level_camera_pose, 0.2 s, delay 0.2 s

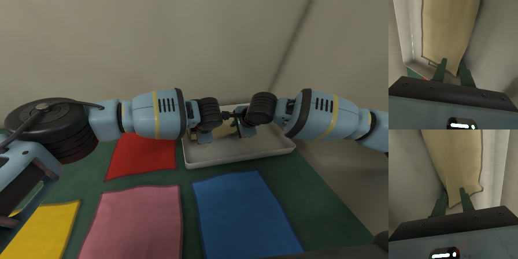R 175 407 407, -9 88 47, -14 -48 87, 31. L 22 409 377, -8 89 45, 16 46 -87, 31. Base. Head -5 45. Camera 441, 0 71 71, 100 0 0
R544602352491588547486452587031 L505602344492589545516546413031 B500500500 E500500

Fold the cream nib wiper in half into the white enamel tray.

R544596351491589544485455588031 L506596343492590543516543411031
